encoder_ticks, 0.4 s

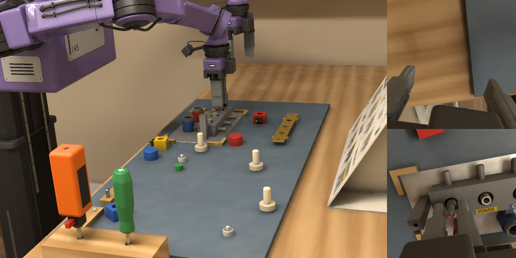R joints 101 -8 69 77 -49 -85 105, 432 132 71, 0 0 -100, -1 -100 0, 18. L joints 84 82 98 117 -53 -112 51, 430 363 136, 0 0 -100, -34 -94 0, 94. Torso joints 741. Base. Camera 898 -1375 558, -32 89 -34, 95 32 -7
3193,1956,2837,2920,1490,1083,3242,18,3002,2983,3162,3379,1442,771,2634,94,741,0,0,2048

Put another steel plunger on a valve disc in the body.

3223,1966,2849,2934,1520,1063,3248,18,3002,2983,3162,3380,1442,771,2634,94,741,0,0,2048
